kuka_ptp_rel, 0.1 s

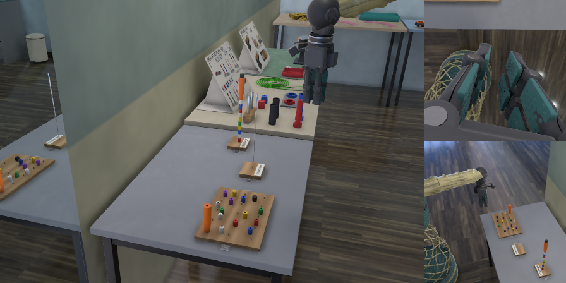R joints 146 32 45 107 -47 -74 49, 670 -134 362, -1 0 -100, 0 -100 0, 22. Torso joints 548. Camera 319 961 744, 48 -76 -43, -84 -54 1

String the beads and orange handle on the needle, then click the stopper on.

PTP_REL {A1 -1.65, A2 -2.15, A3 0.71, A4 -1.74, A5 0.26, A6 0.67, A7 0.50}
SET_torso({t1 -1.0})
